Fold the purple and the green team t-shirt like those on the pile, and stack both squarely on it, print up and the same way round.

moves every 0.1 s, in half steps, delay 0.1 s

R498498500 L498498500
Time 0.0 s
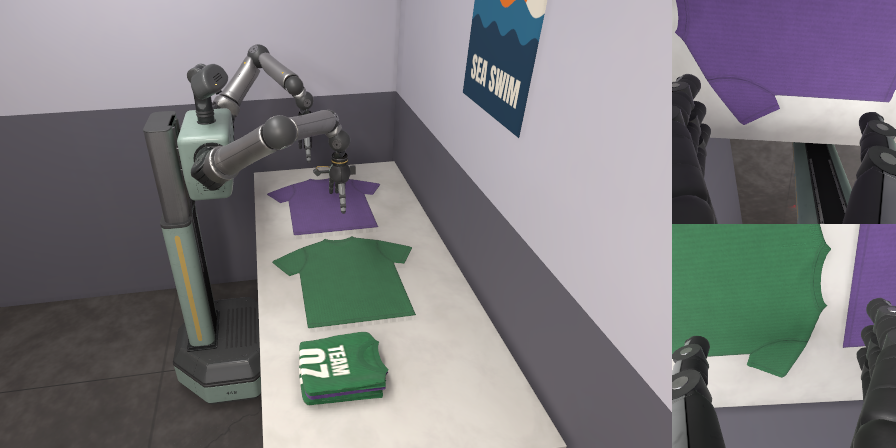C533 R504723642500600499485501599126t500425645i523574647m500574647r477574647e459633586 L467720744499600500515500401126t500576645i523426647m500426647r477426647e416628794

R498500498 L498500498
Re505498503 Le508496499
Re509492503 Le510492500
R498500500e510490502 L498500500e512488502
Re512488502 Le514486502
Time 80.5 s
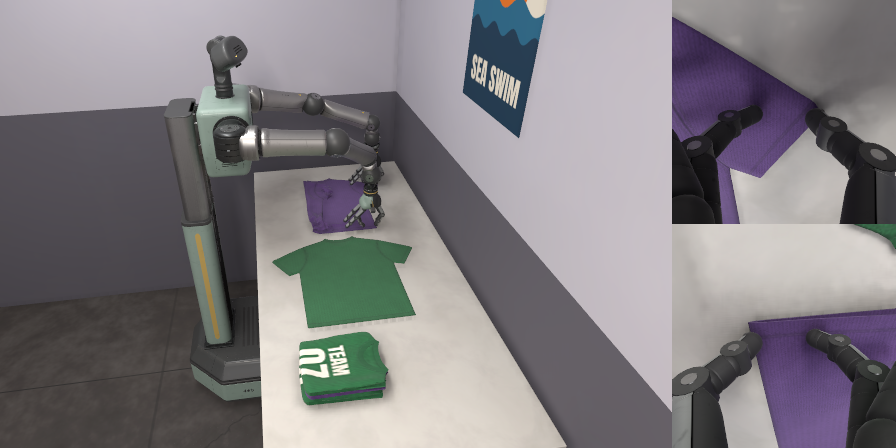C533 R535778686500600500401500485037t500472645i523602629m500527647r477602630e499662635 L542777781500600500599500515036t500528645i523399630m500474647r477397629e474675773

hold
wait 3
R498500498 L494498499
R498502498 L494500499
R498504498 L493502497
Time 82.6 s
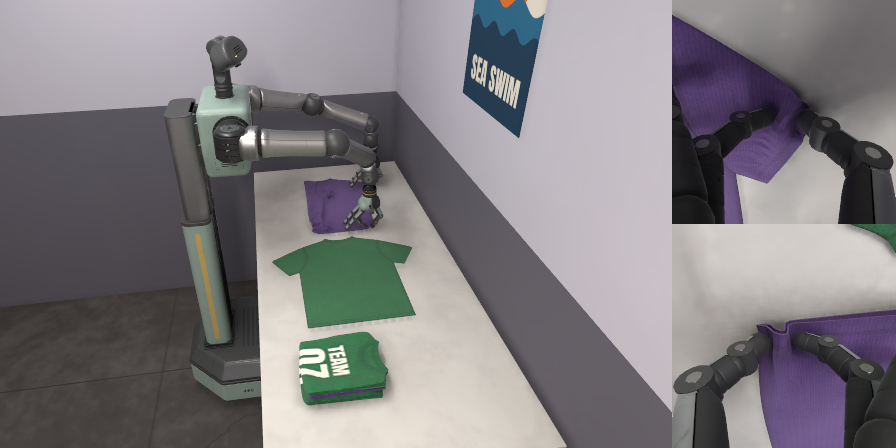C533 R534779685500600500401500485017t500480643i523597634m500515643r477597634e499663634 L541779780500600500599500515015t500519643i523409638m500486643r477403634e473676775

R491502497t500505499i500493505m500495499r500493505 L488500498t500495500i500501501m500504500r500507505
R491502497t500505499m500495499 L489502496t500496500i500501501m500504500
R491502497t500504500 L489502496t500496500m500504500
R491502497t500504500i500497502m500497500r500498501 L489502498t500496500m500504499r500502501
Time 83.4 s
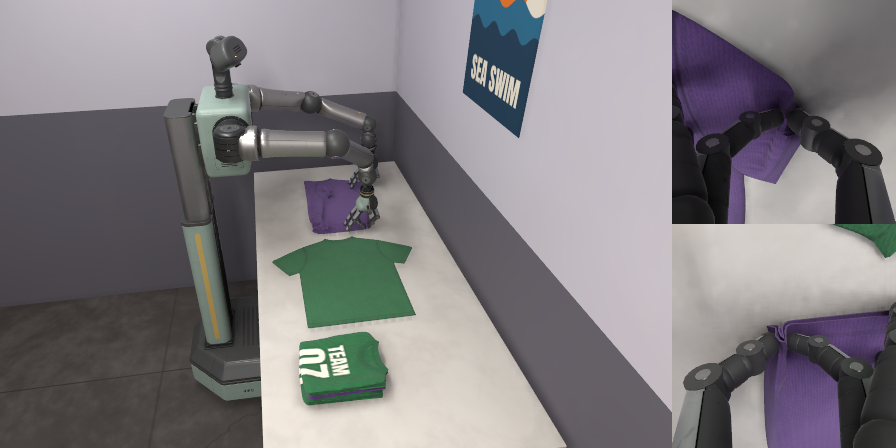C533 R532779685500600500401500485003t500487642i523588641m500508643r477587641e499663633 L539779780501600500599499515001t500511643i523411640m500493643r477413641e471675779

Rt500505499r500495503 Lm500506498
Rr500495502 L494504499t500495499
Rt500505499m500494498 Lr500503501
Lr500505502
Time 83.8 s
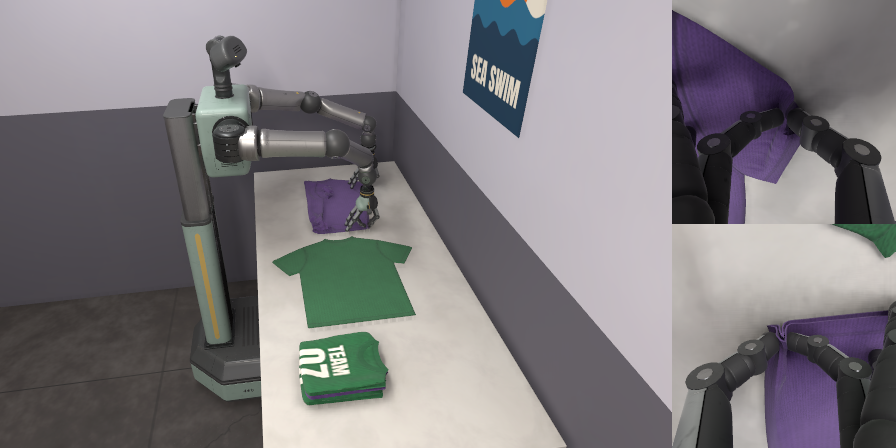C533 R532779685501600500401501485002t500488643i523587641m500508644r477581644e499663633 L539779780501600500599499515001t500511643i523411640m500493644r477414642e471675779

Rr500497501 Lm500507498r500505503
Lr500505502
R496504499 L493500497t500495498r500504502
L491496497t500494498r500503501
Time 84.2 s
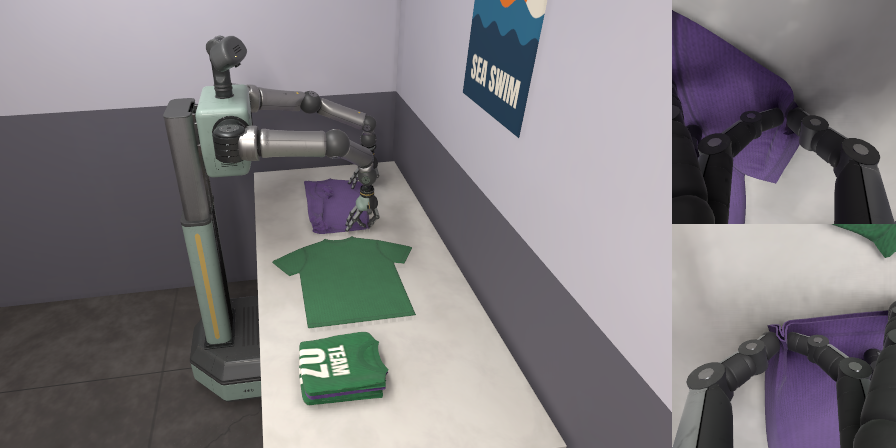C533 R532779685501600500401501485002t500488643i523587641m500508644r477579644e499663633 L538779780501600500599499515000t500511643i523411640m500493644r477420644e471675779

R496502499 L491490497m500507497
R495498497m500493498 L491482497
R493496497 L489474496m500508497
R495494497t500506498 L485472494
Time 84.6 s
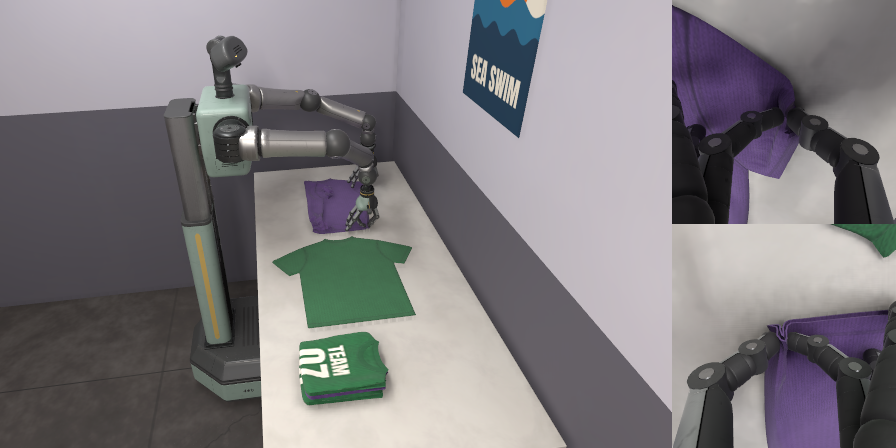C533 R532779685500600500401500485002t500488643i523587641m500508644r477578645e499663633 L537777780500600500599500515000t500511644i523411640m500493644r477422645e470674782

R495490497 L479468495
R496488499m500492497 L475466494
R494488499t500506498 L473468494t500493498
R491490497 L471470495
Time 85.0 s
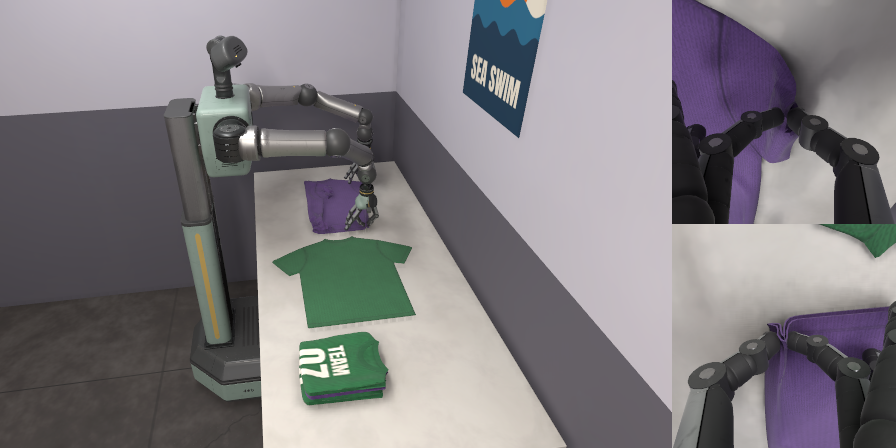C533 R531777685500600500401500485001t500489644i523587641m500508644r477578645e499661632 L533770779500600500599500515000t500511644i523411640m500493645r477422645e466670789

R491492497 L468470493
R491492497 L470472493m500509496
R491490497t500507498 L470472493t500493497e487480518
R491492497 L468470493e487472518
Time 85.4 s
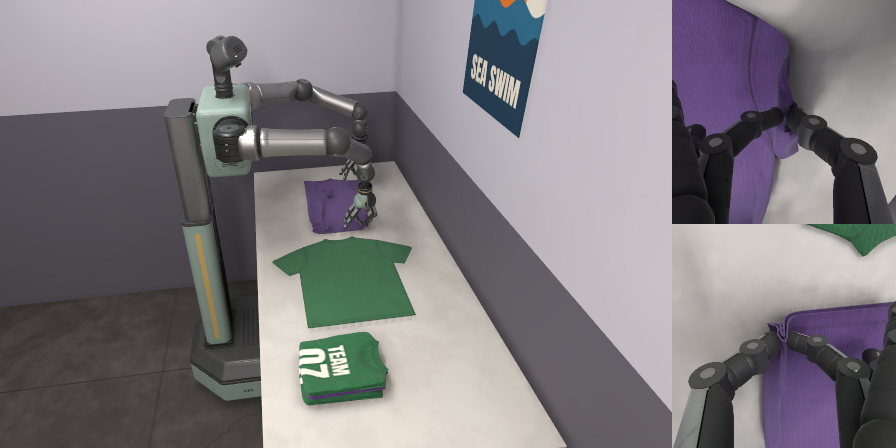C533 R529775685500600500401500485001t500489644i523587641m500508645r477578645e500660631 L527764778500600500599500515000t500510644i523411640m500493645r477422645e461666796

R491492495 L466470491e488464516
R489492496m500491496 L466472491e488466514
R489492496t500507497m500490496 L466474491
R487494496 L465478493
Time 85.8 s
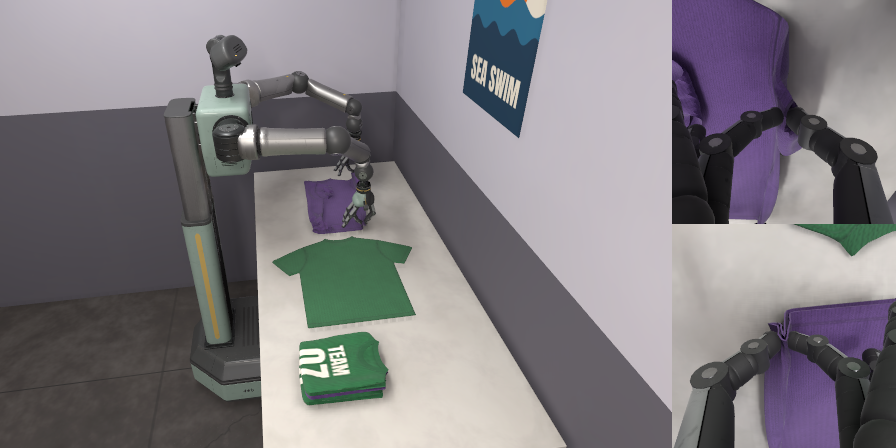C533 R528774685500600500401500485001t500489644i523587641m500508645r477578645e500659630 L520758777501600500599499515000t500510644i523411640m500493645r477422645e457659801

R489494498 L467482493
R489496498 L464488492e486486514
R487496496 L462494492e487480510
R487496496 L464498492
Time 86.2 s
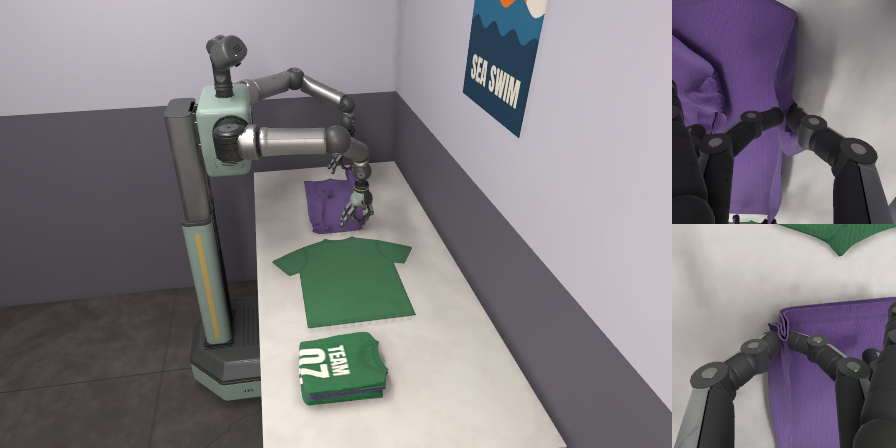C533 R526773684500600500401500485001t500489644i523587641m500508645r477578645e500658629 L513755775500600500599500515000t500510644i523411640m500493645r477422645e452656805

R487498496 L462504492
R489498498 L460508490
R489500498 L460510492
R487500496 L460512492
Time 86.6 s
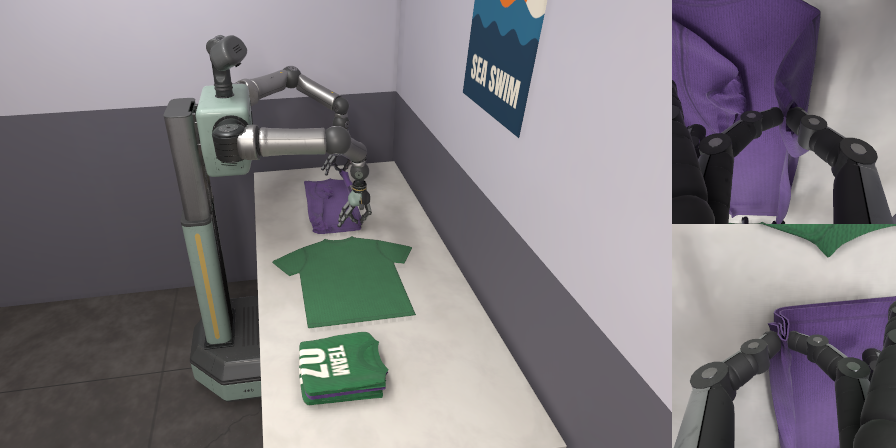C533 R524773684500600500401500485001t500489644i523587641m500508645r477578645e500658627 L505757774500600500599500515000t500510644i523411640m500493645r477422645e448655809

R487500496 L462514492
R489502496 L462514490
R489502496 L464516492
R487502496 L467516493
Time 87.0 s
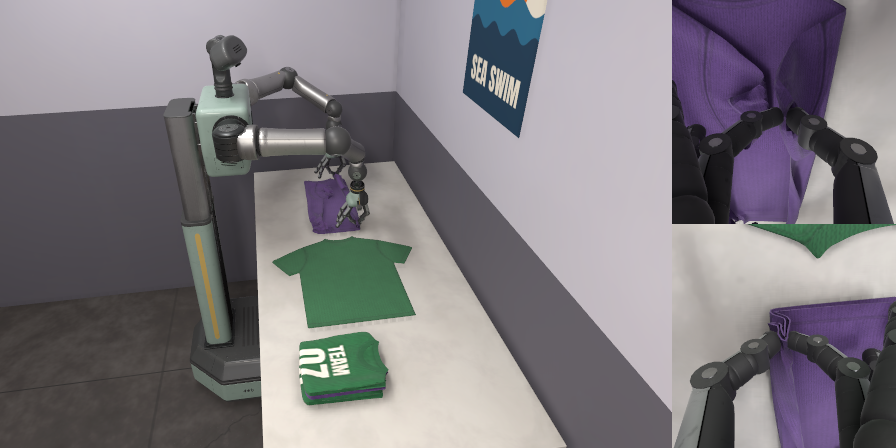C533 R521773684500600500401500485001t500489644i523587641m500508645r477578645e500658627 L497760773500600500599500515000t500510644i523411640m500493645r477422645e444657812

R489502498 L467518493
R489504498 L468520493
R489504498 L470522493
R491506495 L470522493
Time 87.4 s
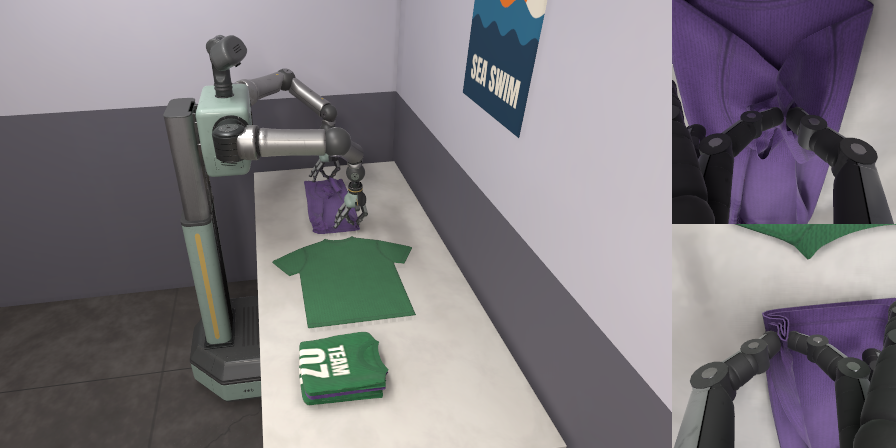C533 R519774683500600500401500485001t500489644i523587641m500508645r477578645e500658626 L490765771500600500599500515000t500510644i523411640m500493645r477422645e441659814

R491504495 L472522492
R491504497 L477520496
R494504499 L481518495
L485514496
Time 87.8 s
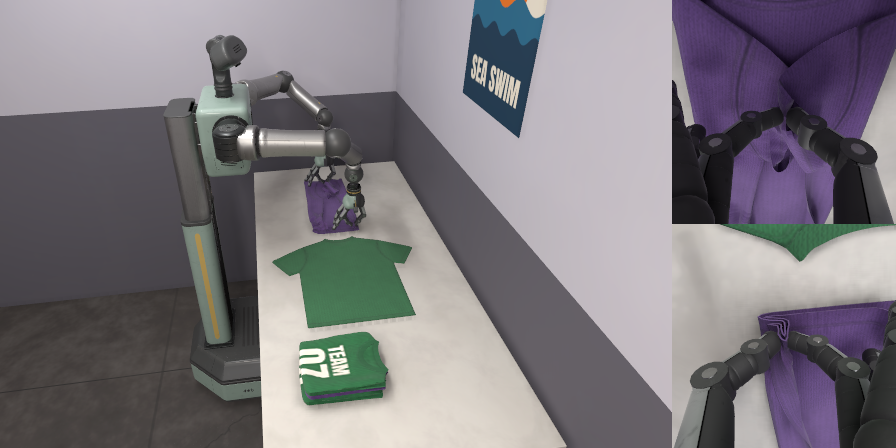C533 R518776683500600500401500485001t500489644i523587641m500508645r477578645e500659626 L485770770500600500599500515000t500510644i523411640m500493645r477422645e439662815

R497502496 L489510498
L491506497
hold
R498498498
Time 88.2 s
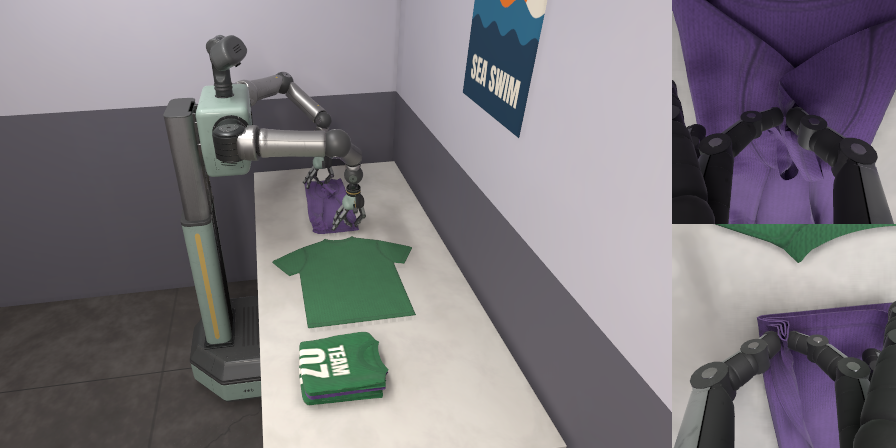C533 R518776683500600500401500485001t500489644i523587641m500508645r477578645e500660626 L483772770500600500599500515000t500510644i523411640m500493645r477422645e438663815

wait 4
L502500498
L504500497
L502498498
hold
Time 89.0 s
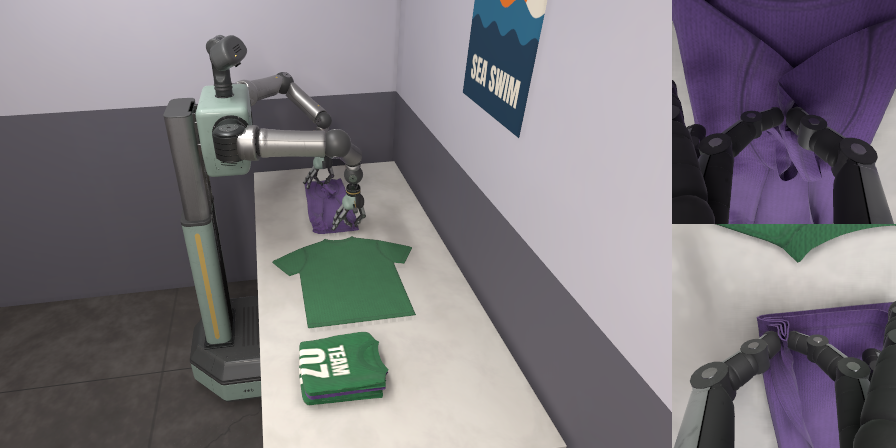C533 R518776683500600500401500485001t500489644i523587641m500508645r477578645e500660626 L484772770500600500599500515000t500510644i523411640m500493645r477422645e438664815

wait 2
R498500498 L496500499
L491502497
R496502499 L491502497
L491500497
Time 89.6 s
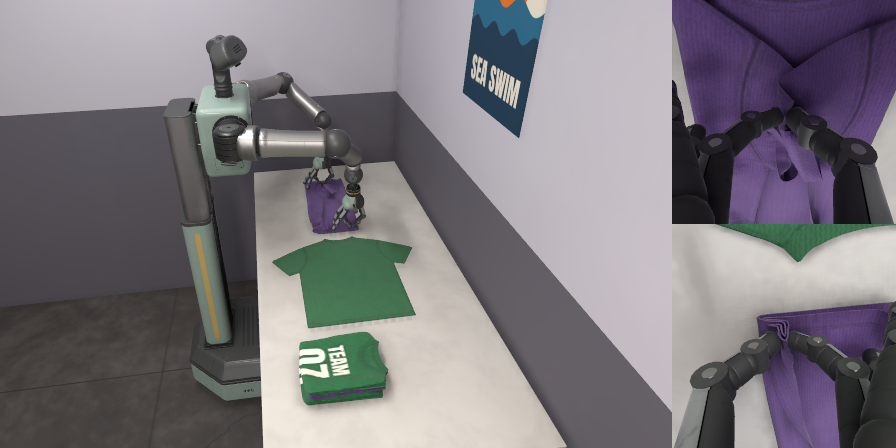C533 R518776683500600500401500485001t500489644i523587641m500508645r477578645e500660626 L483773770500600500599500515000t500510644i523411640m500493645r477422645e438664815

R493500497t500504498i500504497m500494497r500506497 L491500497t500496498i500497498m500506498r500494497
R491500495t500499500i500510492m500499500r500517491 L489500498t500500499i500491493m500500501r500484491
R489498496t500493501i500510492m500507502r500520488 L489498496t500507501m500492502r500483490
R489498496t500496501i500510492m500505502r500517489 L489498496t500503501m500495502r500486491
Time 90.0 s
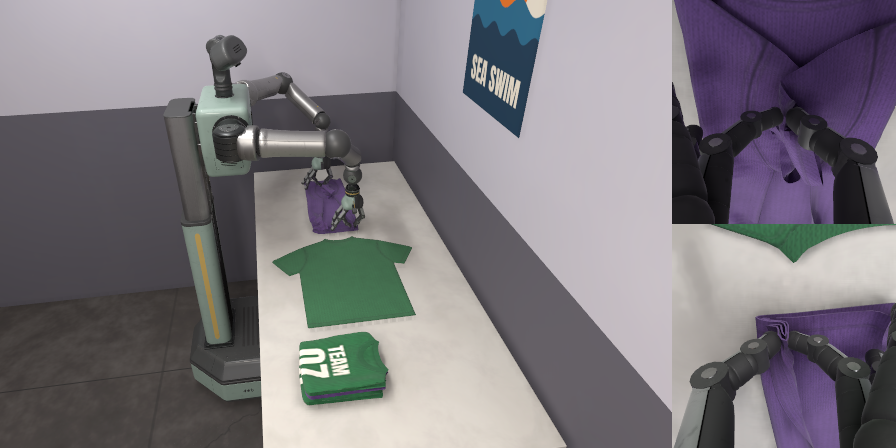C533 R517777683500600500401500485002t500489644i523590639m500509645r477583642e500660625 L482773770500600500599500515001t500511644i523408638m500492645r477417643e437664815

R489498496t500493501i500509493m500508501r500511491 L489498496t500507501i500495496m500492501r500488491
R489500496t500497500m500502500 L489498498t500502500i500495496m500498500r500491493
R489500498t500493500m500504500 L489498498t500505500m500496500
R489498498t500496500m500501500r500502498 L489498496t500501500i500496497m500499500
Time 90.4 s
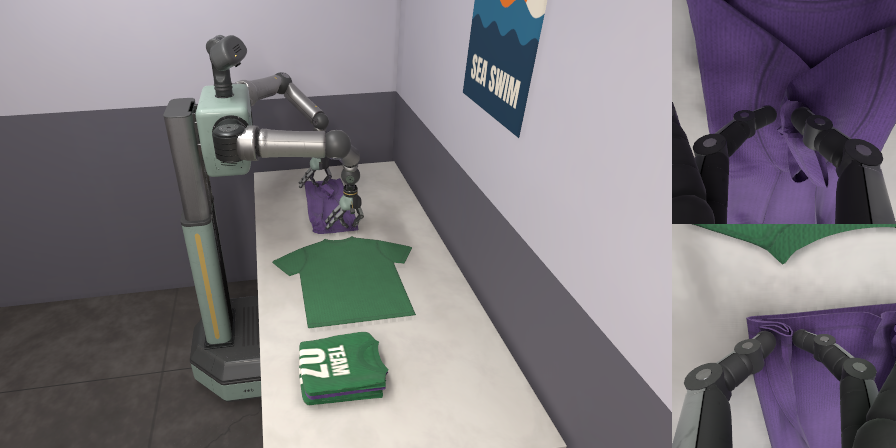C533 R514777683500600500401500485015t500483645i523602629m500515647r477601631e500660624 L480773770500600500599500515013t500516645i523404635m500485647r477400632e436664816

R489498496t500493500m500504500 L489498496t500504500i500496497m500496500
R489498496t500496500m500502500 L489498498t500501500i500496496m500499500
R489500496t500494500m500505500 L489498498t500504500m500496500
R489500498t500491499m500507500 L487498496t500507500i500497497m500493500
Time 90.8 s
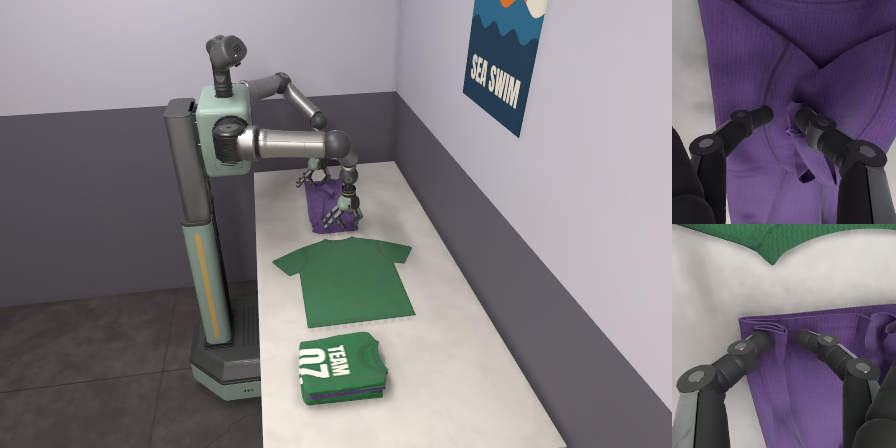C533 R513777682500600500401500485023t500477645i523603629m500518647r477602629e500660624 L478773769500600500599500515018t500519645i523400632m500483647r477398629e435664817

R487498496t500491500m500509500 L487498496t500510500i500498498m500490500
R485498496 L487498496t500509500
R483498497t500497500 L485498496
R481500495t500501500 L483498497
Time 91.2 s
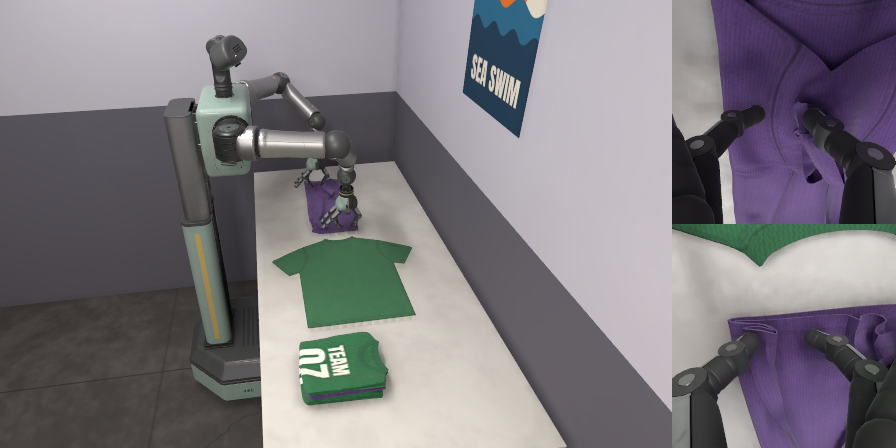C533 R510777682500600500401500485039t500469645i523603629m500526647r477602629e500660623 L475773769500600500599500515034t500526645i523402633m500475647r477398629e434664817

R481500495 L483498497i500498498
R481498495 L483498495
R481498495 L483498495i500495495
R481496495 L483496497i500494495
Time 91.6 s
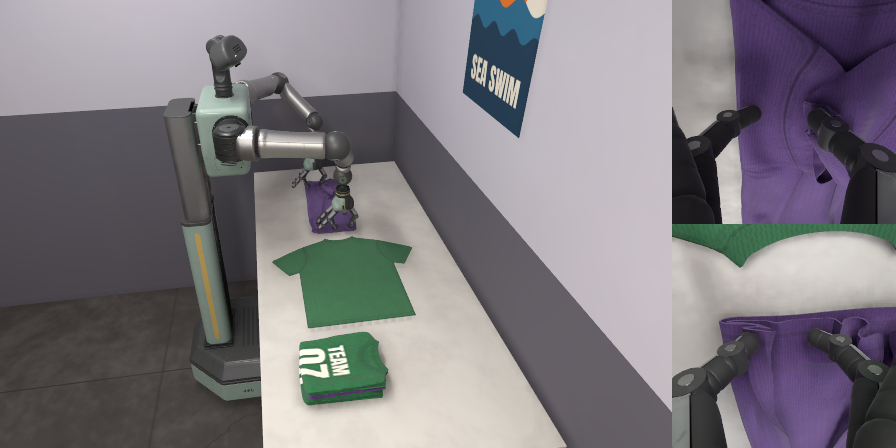C533 R506777681500600500401500485041t500469645i523603629m500528647r477602629e500660622 L472773768500600500599500515039t500529645i523403634m500473647r477398629e432665818

R481494495 L483492497
R483490497 L483488497
R485484496e502486502 L485484496
R487478496 L487480496
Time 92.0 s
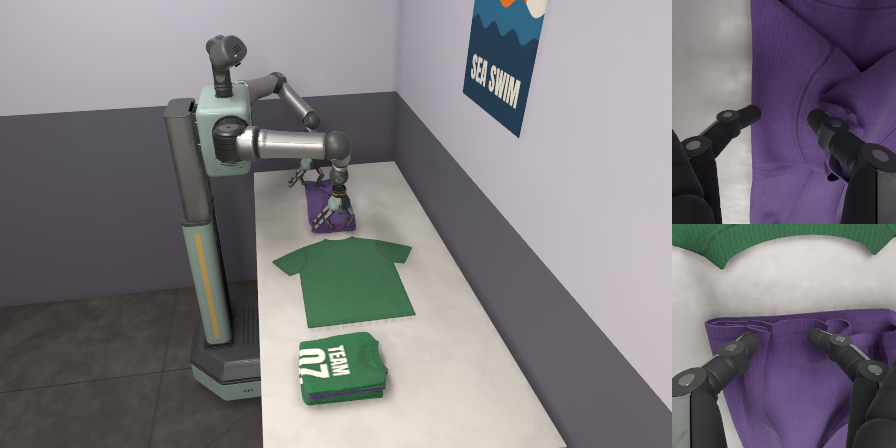C533 R503776681500600500401500485040t500470645i523603629m500528647r477602629e500660621 L469772768500600500599500515039t500530645i523398630m500473647r477398629e430664819

R488474498 L489476498
R491472497 L493472497e500482500
R493472497 L493470497
R495474497 L495472497
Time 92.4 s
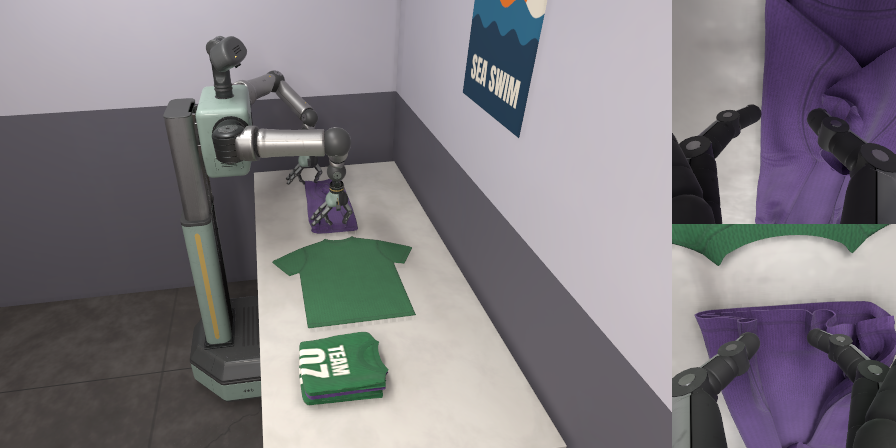C533 R501771681500600500401500485040t500470645i523603629m500528647r477602629e500655620 L467767768500600500599500515039t500530645i523398629m500473647r477398629e428662820

R498476498 L498476498
R498480498 L500478498
R498488498
L498496498
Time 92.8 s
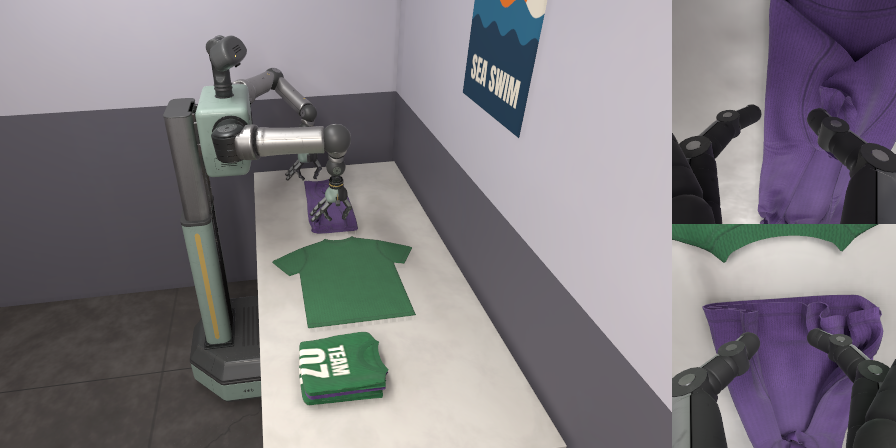C533 R500766681500600500401500485040t500470645i523603629m500528647r477602629e500652619 L467762768500600500599500515039t500530645i523397629m500473647r477398629e427660821

hold
L498498498
hold
R498498500500506500500 L504498497500506500500
R496498503502512500500 L510498498500514500500
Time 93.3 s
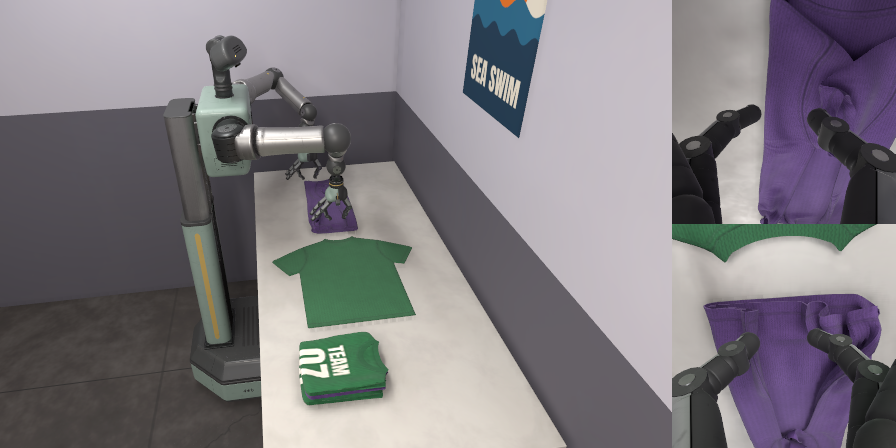C533 R500765681500600500401500485040t500470645i523603629m500528647r477602629e500652619 L466762768500600500599500515039t500530645i523397629m500473647r477398629e427660821

R495498507502516498500 L518496499500518500500
R496498511502518498500 L522496499500518500500
R494496515502522498500 L528496498500520500500
R495496517502524498500 L534496499500522500500
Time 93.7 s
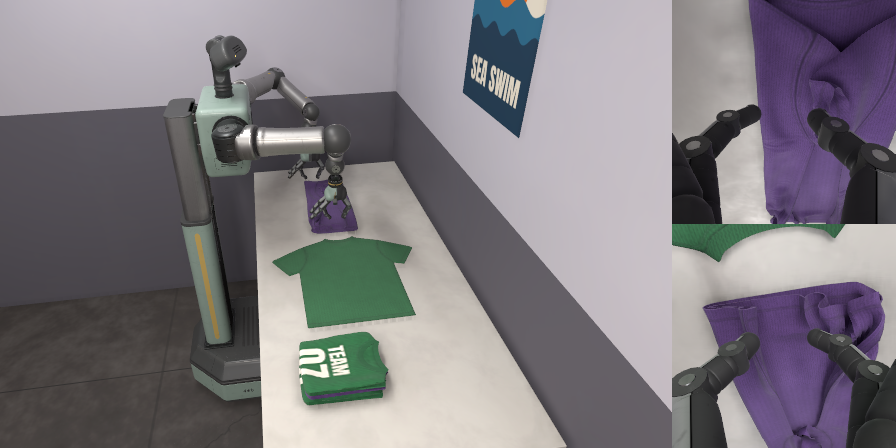C533 R500765682501600501400501496040t500470645i523603629m500528647r477602629e500653619 L470761768500600500600500503039t500530645i523397629m500473647r477398629e429660820

R493496521502524500500 L540496498500524500500
R494494523502524500500 L546496495500526500500
R494496523502526498500 L545496493500526500500
R494496525504528497500 L545496491500528500500
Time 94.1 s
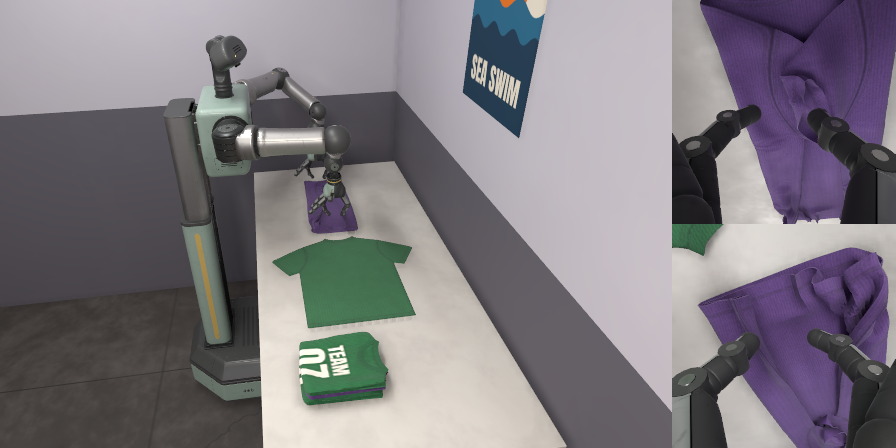C533 R499764687502600502401502515040t500470645i523603629m500528647r477602629e500655622 L479761768499600499599500485039t500530645i523397629m500473647r477398629e435659817

R492496526504528497500 L545496489500530500500
R494496525502530498500 L543496489500530500500e541490477
R494496525502532498500 L543496487500530500500
R492496526504530497500 L541496487500530500500
